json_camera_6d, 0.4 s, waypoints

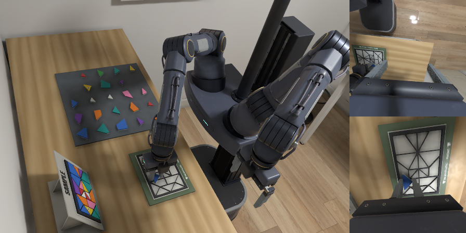R -66 209 1128, -16 68 72, 91 -18 37, 24. L 200 192 884, -16 68 71, 42 70 -57, 110. Base. Camera 1000, 16 -68 -71
{"right": {"position": [-0.066, 0.209, 1.128], "rotation": [-0.380, -0.713, 0.590, 0.912, -0.179, 0.370], "gripper": 0.024}, "left": {"position": [0.200, 0.192, 0.884], "rotation": [0.891, -0.210, 0.403, 0.424, 0.701, -0.573], "gripper": 0.110}, "base": [0.000, 0.000, 0.000]}

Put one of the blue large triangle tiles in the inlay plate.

{"right": {"position": [-0.061, 0.238, 1.110], "rotation": [-0.396, -0.707, 0.586, 0.904, -0.187, 0.385], "gripper": 0.016}, "left": {"position": [0.200, 0.192, 0.884], "rotation": [0.891, -0.210, 0.402, 0.424, 0.701, -0.573], "gripper": 0.110}, "base": [0.000, 0.000, 0.001]}
